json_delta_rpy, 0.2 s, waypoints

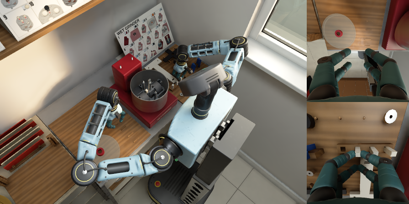R 377 -378 62, 0 0 -100, 9 100 0, 7, tips 19 -12 131, 19 12 131, -19 6 128, -19 -6 128. L 376 186 279, 0 0 -100, -9 -100 0, 31, tips 19 24 131, 19 -23 131, -19 -23 131, -19 23 131. Base. Camera -90 482 1311, 32 -41 -85, -78 -63 1

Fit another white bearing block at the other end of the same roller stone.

{"right": {"position": {"x": -0.1, "y": 2.4, "z": 21.3}, "rotation": {"roll": 0.0, "pitch": 0.1, "yaw": -0.5}, "grip": 0.00, "thumb": {"thumb_x": 0.0, "thumb_y": 4.9, "thumb_z": -1.9}, "index": {"index_x": 0.0, "index_y": -8.2, "index_z": -3.1}, "middle": {"middle_x": 0.0, "middle_y": -1.0, "middle_z": -1.0}, "ring": {"ring_x": 0.0, "ring_y": 2.0, "ring_z": -1.0}}, "left": {"position": {"x": 0.2, "y": 0.0, "z": 0.0}, "grip": 0.27, "index": {"index_x": 0.0, "index_y": -0.3, "index_z": 0.1}, "middle": {"middle_x": 0.0, "middle_y": -0.4, "middle_z": 0.1}, "ring": {"ring_x": 0.0, "ring_y": 0.1, "ring_z": 0.1}}}
